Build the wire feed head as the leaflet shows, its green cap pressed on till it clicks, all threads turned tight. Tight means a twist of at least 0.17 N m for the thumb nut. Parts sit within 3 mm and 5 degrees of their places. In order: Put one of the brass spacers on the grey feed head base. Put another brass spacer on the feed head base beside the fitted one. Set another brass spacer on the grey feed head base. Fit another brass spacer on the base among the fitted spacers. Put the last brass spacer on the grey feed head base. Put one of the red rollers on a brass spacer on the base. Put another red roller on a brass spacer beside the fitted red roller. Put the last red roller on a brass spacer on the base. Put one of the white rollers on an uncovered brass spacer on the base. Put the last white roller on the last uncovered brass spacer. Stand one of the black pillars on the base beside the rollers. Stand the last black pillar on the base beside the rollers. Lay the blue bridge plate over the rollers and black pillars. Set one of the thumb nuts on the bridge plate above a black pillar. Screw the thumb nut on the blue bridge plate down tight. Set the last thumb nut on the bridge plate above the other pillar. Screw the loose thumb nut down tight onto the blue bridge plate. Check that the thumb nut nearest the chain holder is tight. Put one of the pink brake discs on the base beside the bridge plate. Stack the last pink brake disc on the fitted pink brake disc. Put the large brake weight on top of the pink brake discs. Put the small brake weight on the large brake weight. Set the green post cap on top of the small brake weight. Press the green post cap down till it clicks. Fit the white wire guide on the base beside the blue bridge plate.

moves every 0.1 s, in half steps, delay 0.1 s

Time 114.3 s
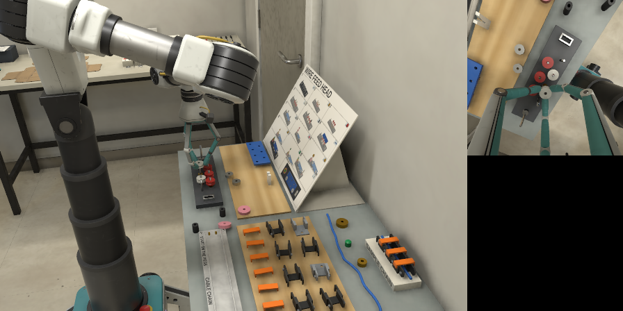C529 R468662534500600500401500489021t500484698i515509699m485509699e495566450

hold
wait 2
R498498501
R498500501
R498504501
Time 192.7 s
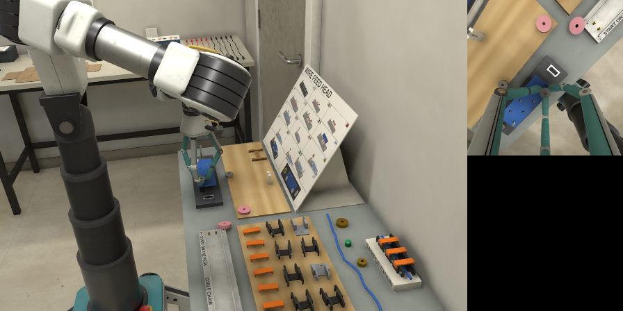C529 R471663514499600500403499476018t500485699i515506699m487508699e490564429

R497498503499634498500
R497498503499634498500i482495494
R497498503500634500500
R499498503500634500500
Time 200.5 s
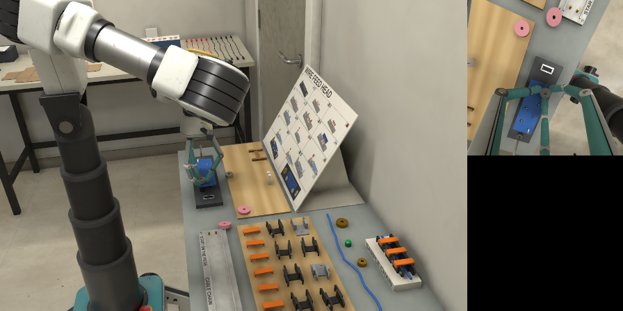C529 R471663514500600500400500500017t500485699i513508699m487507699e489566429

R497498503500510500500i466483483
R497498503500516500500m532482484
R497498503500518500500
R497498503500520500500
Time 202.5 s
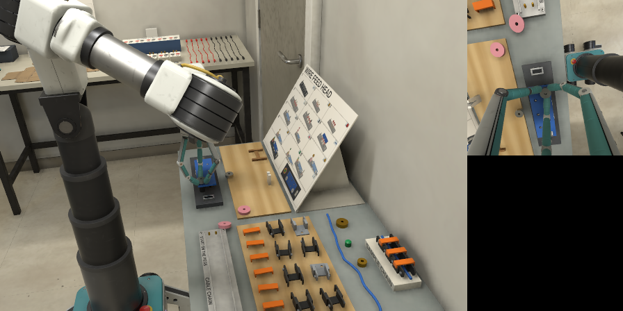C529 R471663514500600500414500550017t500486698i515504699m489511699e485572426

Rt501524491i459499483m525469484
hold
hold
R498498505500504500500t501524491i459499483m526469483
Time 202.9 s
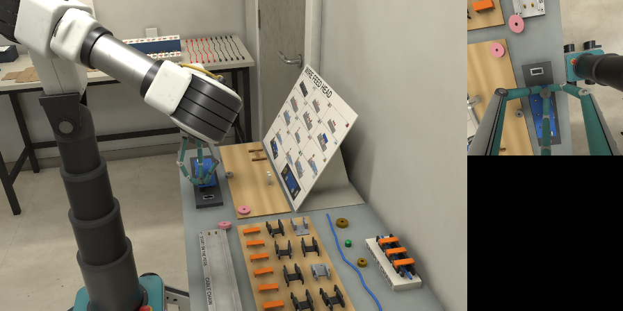C529 R471663514500600500414500550017t500486698i514505699m488510699e485572426

R498498505500506500500
R498498505500512500500
R498496505500516500500
R498496505500518500500t501523491i459500483m525468483
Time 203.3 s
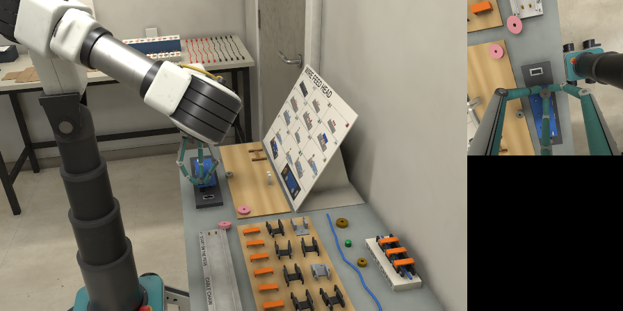C529 R471663514500600500416500554017t500486698i514505699m488510699e485572426

R499498507500518500500
R499498507500514500500
hold
hold
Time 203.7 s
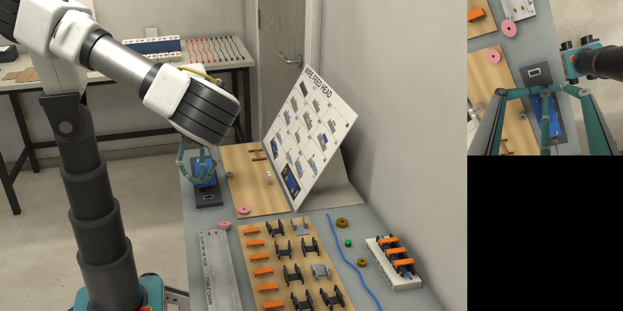C529 R471663514500600500421500561017t500486698i513505699m487509699e485574426

hold
R499498503500500500500
Rt501523491m525467482
hold
hold
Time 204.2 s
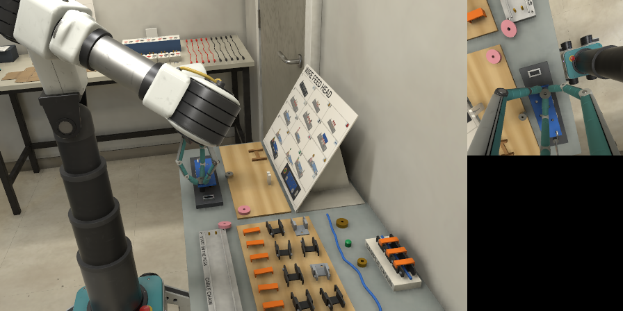C529 R471663514499600500420500560017t500486698i512506698m485507699e485574426

R499498503500500500500t501523492i462497484m530473483
Rt501523492i465494485m533477483
Rt500521491i473478485m530501489
Ri479476487m524505492
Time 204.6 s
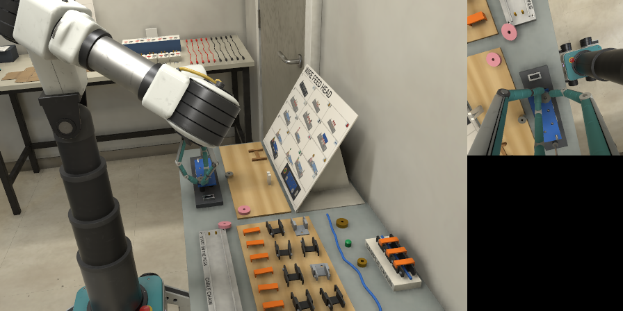C529 R470664512499600499420500560011t500492697i503513697m494486692e484573425

Rt500519492i478476487m525503492
Ri476481487m525503492
Ri475483487
Ri476482486
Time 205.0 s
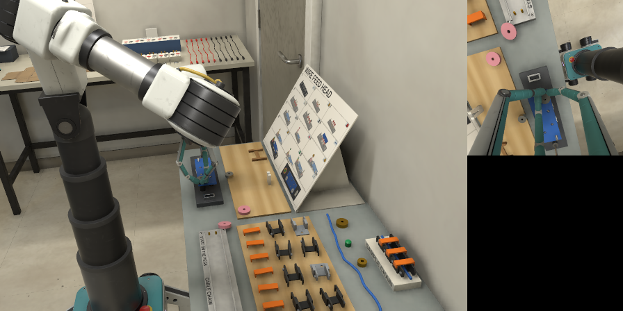C529 R470664512499600499420500560006t500495696i504507697m493486693e485573426

R501496513502502499500t500514494i480483489m519499493
R500494515501504497500t500500499i494492496m505506499
R502494514501504497500t500485503i511502502m488516505
R502492514t500480504i517505503m481520507
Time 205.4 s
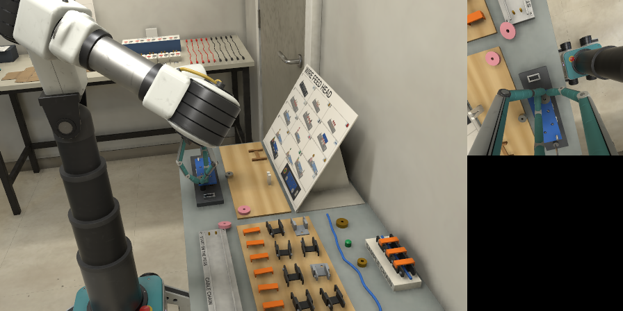C529 R470664513499600499421500561008t500493696i504506697m492486693e485574426

R502494510502502499500i518507503m481521507
R495498504i510505501m486518505
R498488505500496500500t500499500i502501500m490517504
R506470508500488500500m503509501
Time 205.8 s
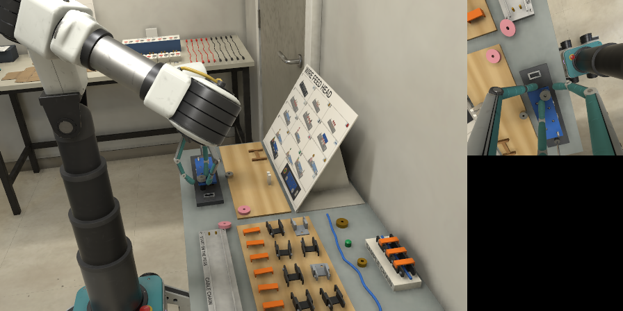C529 R471663515500600500421500562041t500475700i522513700m472509700e485574427

R521460526500478500500m506504500
R541464546500468500500m506500499
R556476563500460500500
R565490573500456500500t500501500m502499499
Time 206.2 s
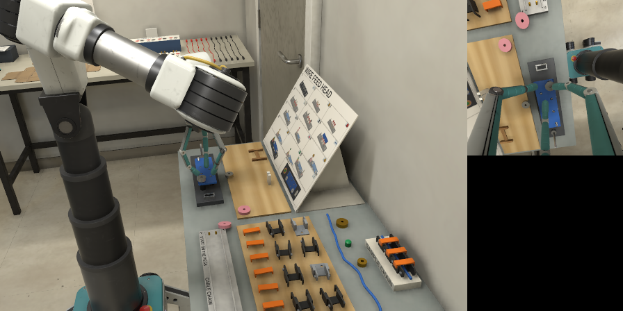C529 R476657520500600500413500550037t500475699i521512699m478513700e488570430

R563508574500454500500m501499500
R559528569501454497500
R546542555501458497500
R530552535501466497500
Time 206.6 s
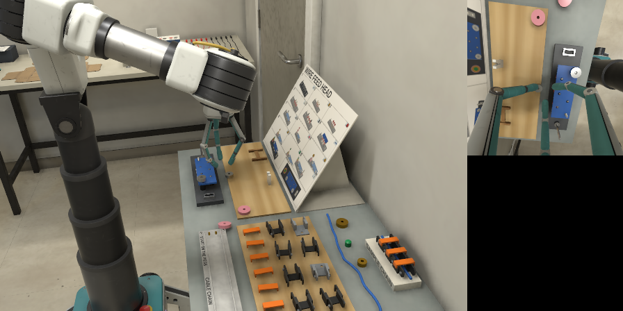C529 R488661533500600500402500521035t500476699i521512699m479512700e493567444

R514546518502476499500
hold
hold
R498500501
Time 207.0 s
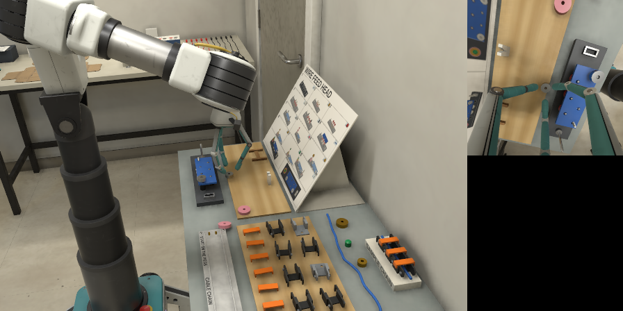C529 R490667535500600501401500511035t500476699i521512699m479512700e493569447

hold
hold
R496486502500492500500
R496476502497484499500
R497480499497474499500
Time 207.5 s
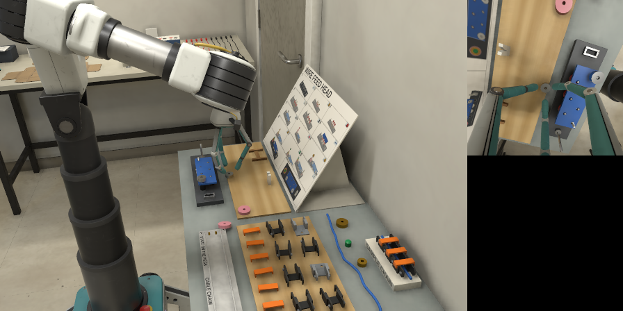C529 R490666535500600501400500508035t500476699i521512699m479512700e493568447

R497494497497466499500
R497512497500464500500
R498518501500466500500
R498516501500478500500
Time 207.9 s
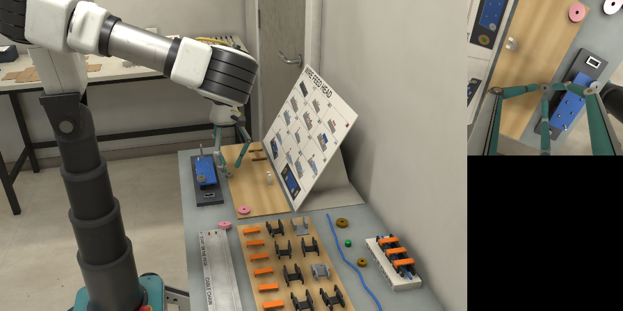C529 R490666535500600500401500489035t500476699i521512699m479512700e494566447

hold
hold
hold
R499504503
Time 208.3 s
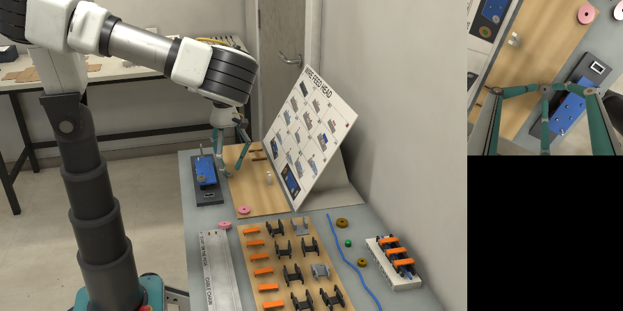C529 R490667534500600500402500482035t500476699i521512699m479512700e494566448

R499512503
R499520503
R498524501
R498522501
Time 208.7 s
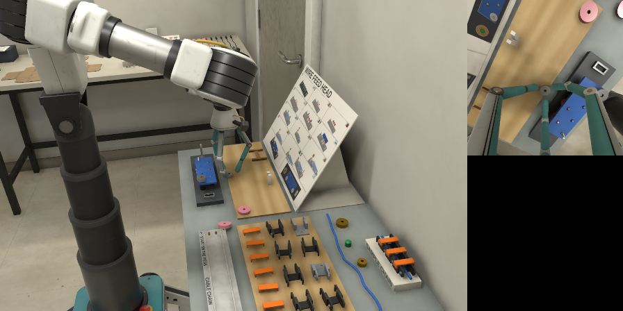C529 R490670535500600500402500482035t500476699i521512699m479512700e494567448

R498516501
hold
hold
hold
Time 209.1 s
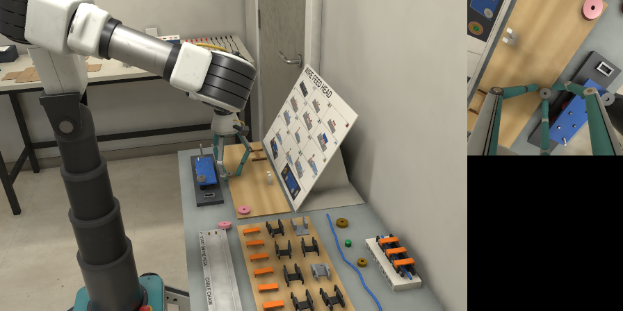C529 R490673534500600500402500482035t500476699i521512699m479512700e493569449

Rt500503500i498499500m503498500
Rt500505500i496498500m505497500
Rt500505500i496498500
Rt500505500i496498500m505497500
Rt500505500i496498500m505497500
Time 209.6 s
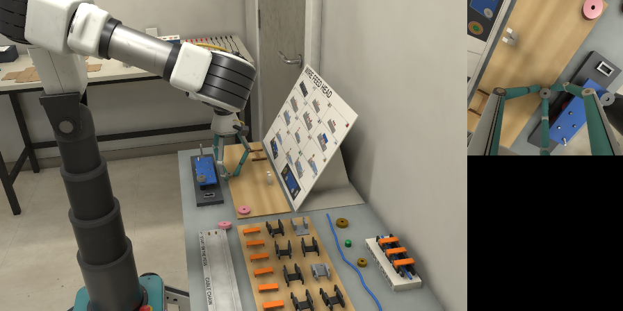C529 R490673535500600500402500482025t500481699i517510699m484509700e493569449

Rt500505500i496498500m505497500
Rt500501499i499499499m502499499
Rt500507497i491495496m509494496
Rt500513495i483490493m517490492
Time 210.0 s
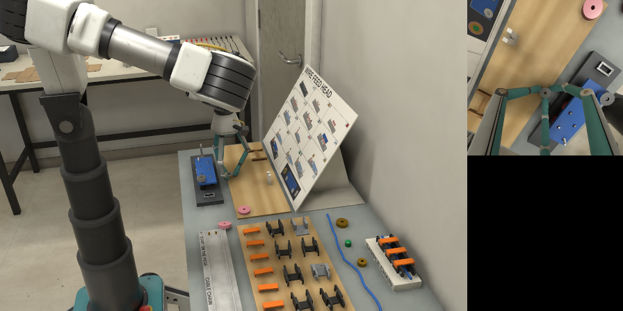C529 R490673534500600500402500482021t500483699i516509699m486508700e493569449

Rt500517494i479488492m521487491
R498496501500498500500
R496482502500492500500i481489493
R495464504500482500500i482488493
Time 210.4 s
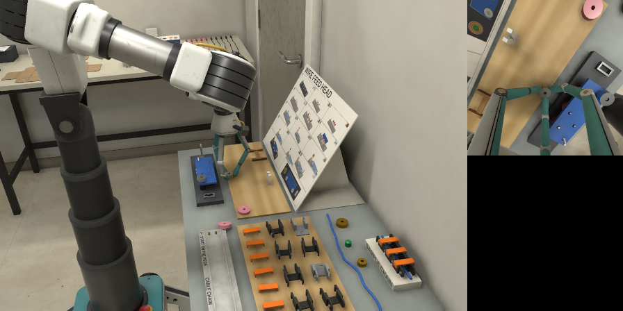C529 R490673534500600500402500481018t500485699i514509699m487508699e493569449

R488450507500472500500e514460503
R480446510498464501500
R467450516498458501500
R461458520500456500500
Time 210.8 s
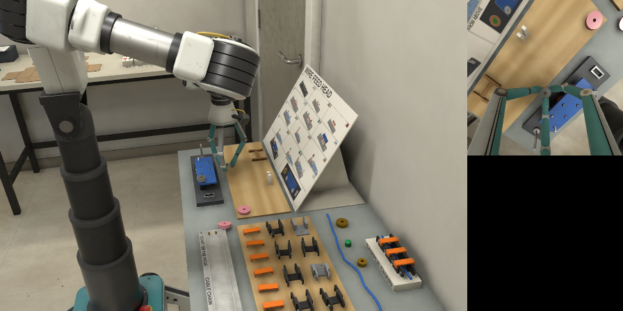C529 R488664535500600500407500464018t500485699i514508699m488508699e495563449

R453466523500456500500
R450472525500456500500
R448478526500456500500i481488492m519486492
R447482528500456500500
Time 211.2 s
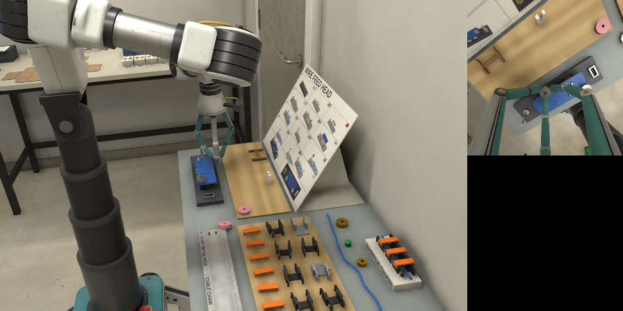C529 R480659539500600500420500440018t500485699i514508699m488508699e497559453

R446484526500458500500
R446488526498458501500
R452500524498462501500
R459510521500466500500
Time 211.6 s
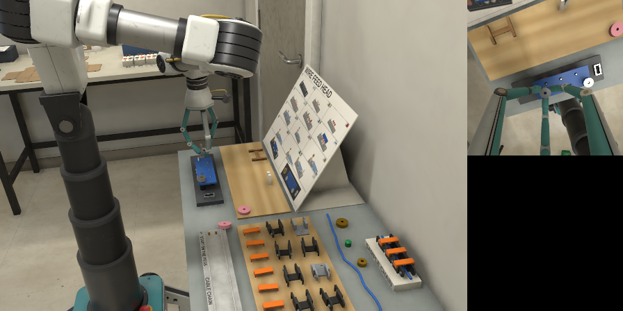C529 R471657544500600500438500422018t500485699i514508699m487508699e498557460

R473514513500478500500
R487510505
R494508502
Rm518485491
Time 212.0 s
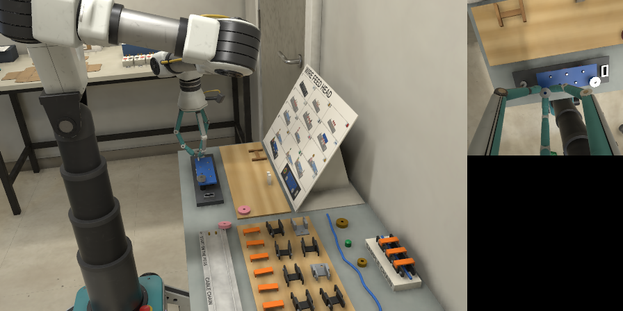C529 R467659546500600500448500415018t500485699i514508699m487508699e498558465

R498502501
R499500503
hold
hold
hold
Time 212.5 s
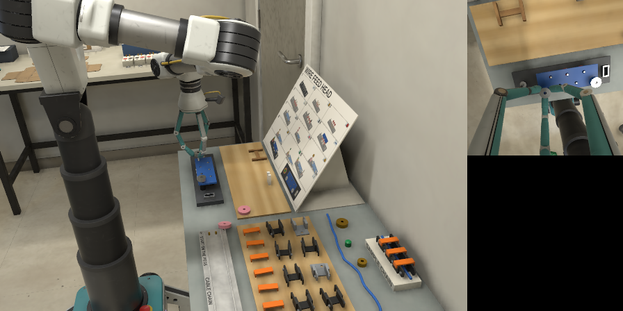C529 R467660546500600500448500415018t500485699i514508699m487507699e498559465

hold
R496498502i482487492m519486491
R496500502
R496504502
R497506503
R499506503
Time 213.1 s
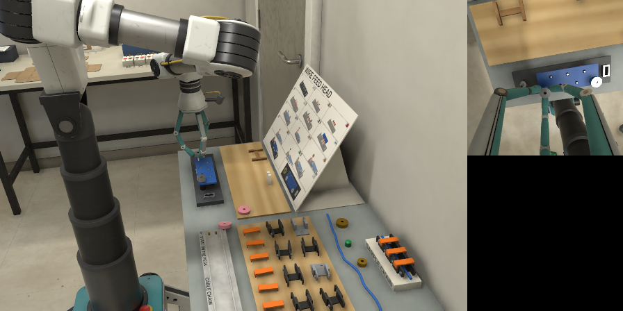C529 R466660546500600500448500415018t500485699i514508699m487507699e497559465

R499506503
R498506501
R498506501
R498506501
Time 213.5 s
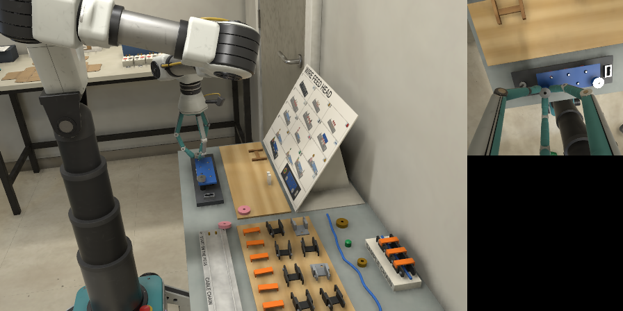C529 R467661546500600500448500415018t500485699i514508699m487507699e497560465

R498506501
R498508501t500516495i483486492
hold
hold
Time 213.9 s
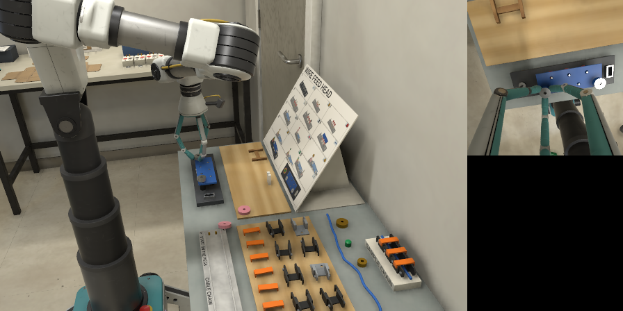C529 R466663546500600500448500415018t500485699i514508699m487507699e497560465

R498498501
hold
hold
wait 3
R499500503500522500500
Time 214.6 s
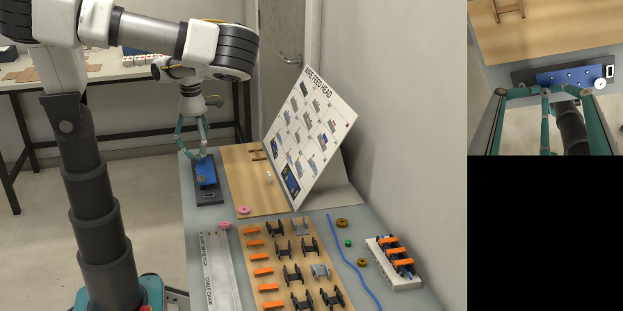C529 R466663546500600500448500415018t500484699i514508699m487507699e497560465

R499500503500548500500
R499500503500584500500
R499500503500610500500
R499500503499626498500m517484492
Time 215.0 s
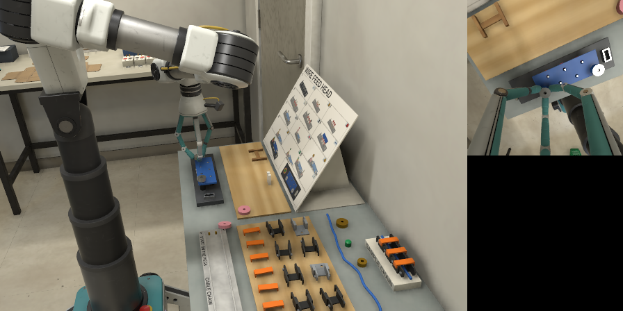C529 R466663546500600500423500436018t500484699i515507699m488508699e496564464

R499500503499632498500
R499500503499634498500
R502500504500634500500
R501500502500634500500
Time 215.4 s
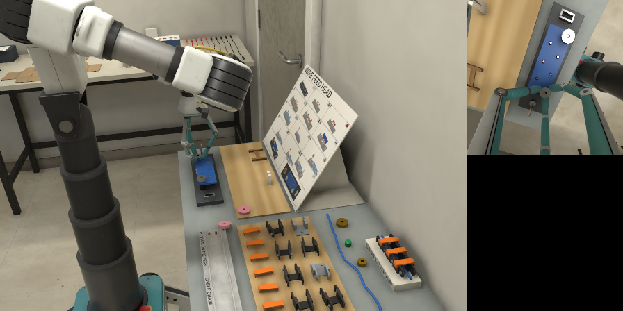C529 R466663546500600500401500511018t500484699i515507699m488507699e492574460

R501500502500634500500i481489493
R501500502500636500500
R501500502500636500500
R501500502499634498500
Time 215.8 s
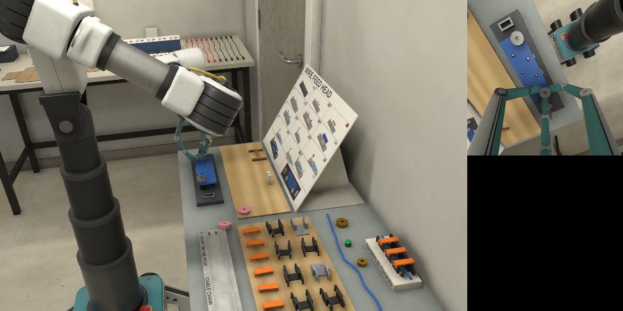C529 R467663546499600500440500580018t500484699i515507699m488507699e486585457

R499500503499634498500
R498500501499634498500i480488492m516484492
R498500501500634500500
R498500501500634500500e446556496
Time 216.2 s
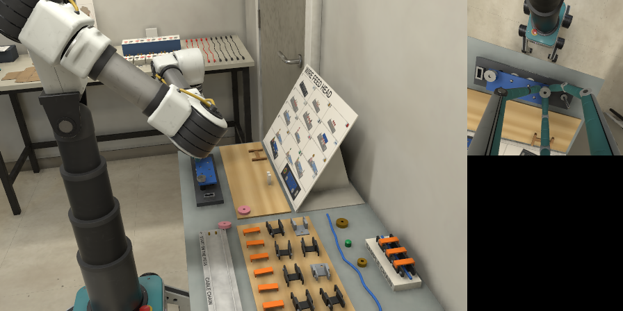C529 R467663546500600500518500598018t500484699i515507699m488507699e478596456

R498500501500634500500e458542498
R498500501499634498500e473526498
R498500501499634498500e484514498
R498500501499634498500e494506496
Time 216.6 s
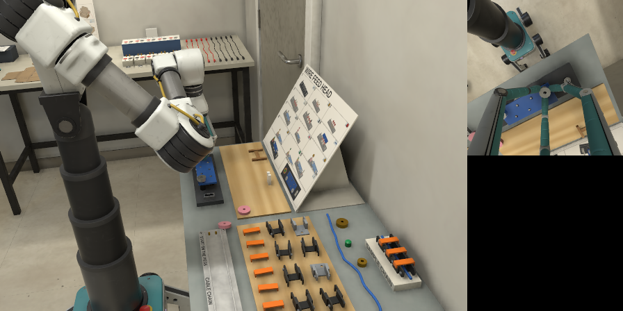C529 R467663546499600500584500554018t500484699i514507699m487507699e470604456

R498500501500634500500e496502495
R496500502500636500500e502498495
R496500502500632500500i482489492m516484492e494504496
R496500502500610500500
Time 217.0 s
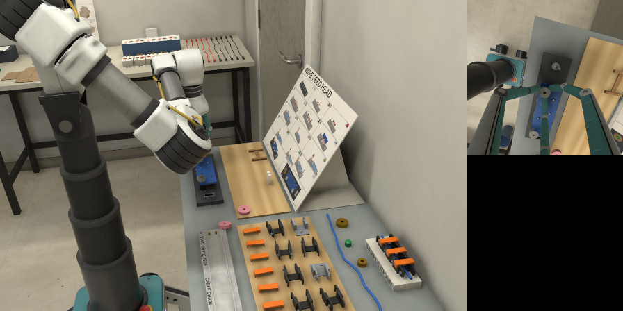C529 R467663546500600500594500466018t500484699i514507699m487506699e469605456

R496500502500584500500
R496500502499548498500
R497500503499522498500
hold
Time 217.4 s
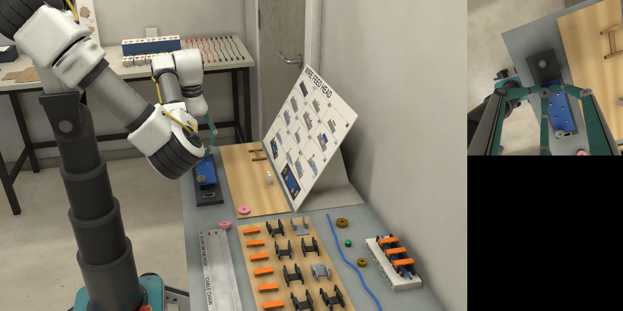C529 R467663546500600500575500434018t500484699i513507699m487506699e465608456

hold
Ri484487493
R498500501t500513496i488490495m513489494
R498500501500494500500t500504499i496497499m505496499
R498500501500484500500t500499500i500501500m499500500e515488494
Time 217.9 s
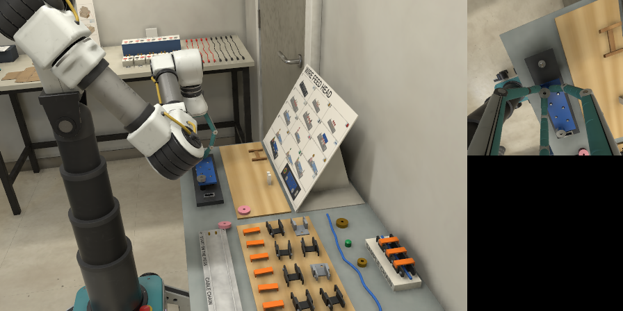C529 R467663546500600500574500433018t500484699i513508699m486506699e465609457

R498500501500448500500t500499500i501501500m499500500
R498500501500410500500t500498500i502500500m499501500
R499498503500384500500t500498500i502500500m498501500
R499496503500376500500t500497500i502500500m498502500e560440495
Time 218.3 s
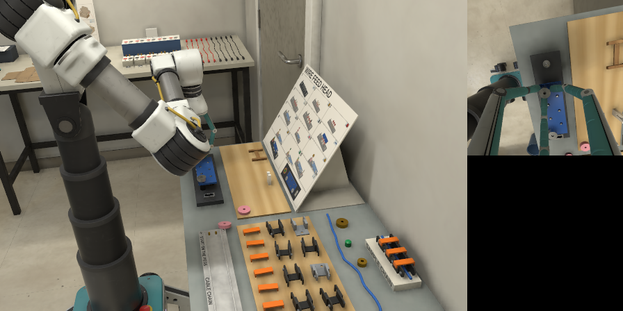C529 R467663546500600500590500455023t500481699i515510699m484506699e469605456

R499496503500374500500t500498500m497502500
R498498501500374500500i502501500m498502500
R498498501498374501500m499502500
R498498501498374501500e547436504
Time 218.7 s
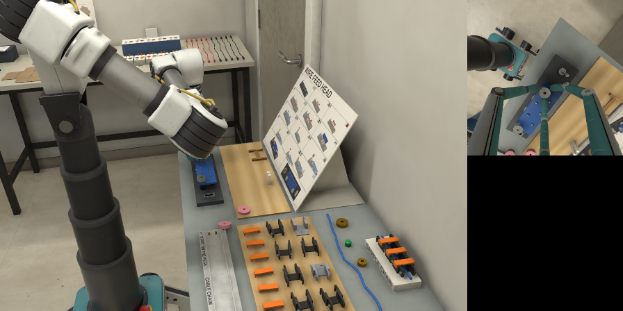C529 R467663546500600500592500539029t500479699i518510699m481509700e481592456

R499498503498374501500i501501500m500501500
R499498503501374502500
R496498502501372502500
R496496502500372500500
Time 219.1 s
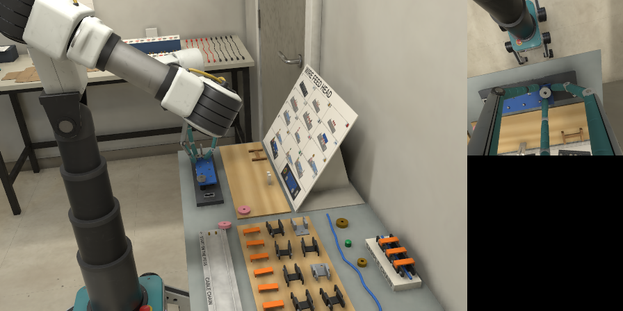C529 R467663546500600500539500592030t500479699i519511699m481510700e488582457

R496496502500372500500e533438517
R496498502498374501500
R498498501498374501500
R498498501500374500500
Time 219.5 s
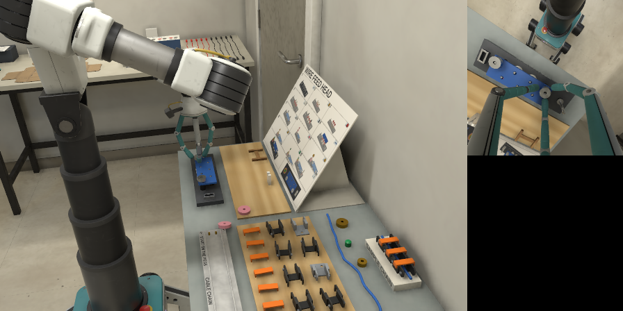C529 R467663546500600500463500593030t500479699i519511699m481510700e493571461

R499498503500374500500
R496498502500372500500e520440522
R498498501500372500500
R498498501500372500500
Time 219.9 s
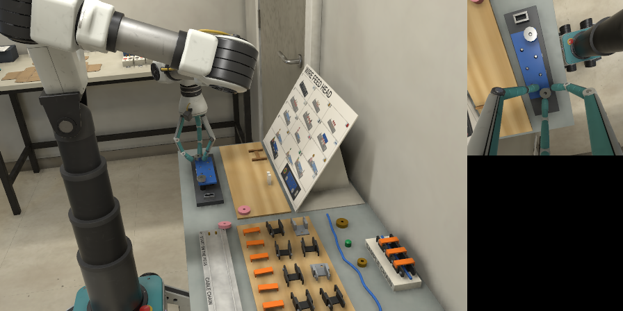C529 R467663546500600500409500540030t500479699i519511699m481510700e497561465

R498498501500374500500
R499498503500374500500
R499498503500374500500
R496498502500374500500
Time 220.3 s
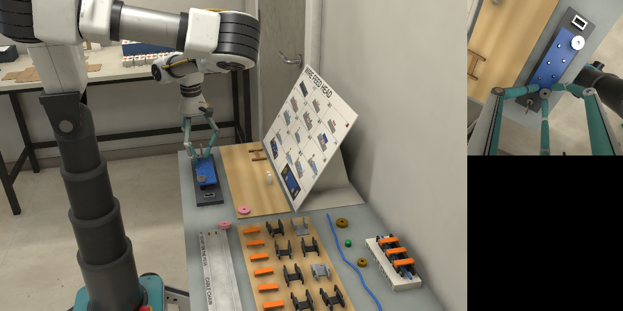C529 R467663546500600500403500474030t500479699i519511699m481510700e498554468

R498498501500374500500
R498498501500372500500
R498498501500372500500
R498498501500380500500
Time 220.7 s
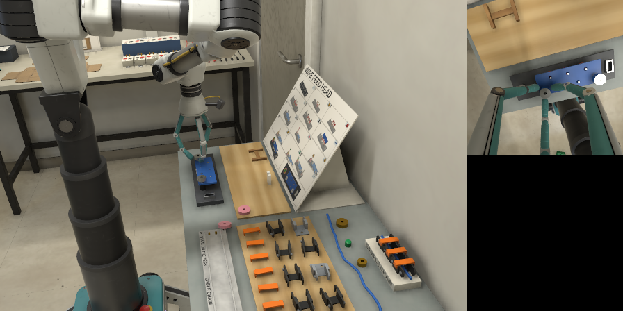C529 R467663546500600501449500414030t500479699i519511699m481510700e500545473

R498498501500416500500
hold
hold
hold
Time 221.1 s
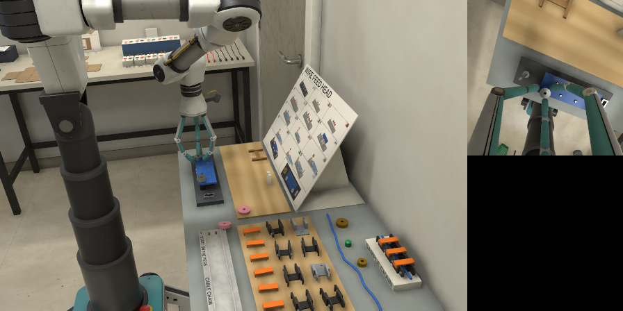C529 R467662546500600501502501400030t500479699i519511699m481510700e500538477

hold
R499498503499506498500t500502500i498499500m503499500
R497498503499518498500t500505500i496498500m505498500
R496500502500554500500e501518487
